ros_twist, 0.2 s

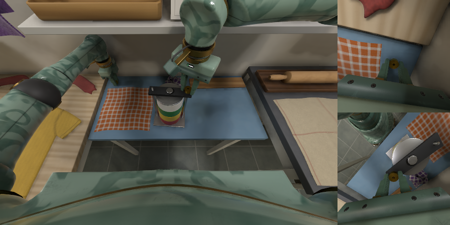R 409 -68 216, 1 0 -100, 53 85 0, 24. L 637 305 15, 0 0 -100, 100 -1 0, 24. Base. Camera 161 -1 504, 48 0 -88, -1 -100 0

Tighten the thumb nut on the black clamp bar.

right_twist: {linear: {x: 0.000, y: 0.000, z: 0.000}, angular: {x: 0.01, y: 0.01, z: -1.78}}
right_gripper: {position: 0.000}
left_twist: {linear: {x: 0.000, y: 0.000, z: 0.000}, angular: {x: 0.00, y: 0.00, z: 0.00}}
left_gripper: {position: 0.014}
cmd_vel: {linear: {x: 0.000, y: 0.000}, angular: {z: 0.00}}
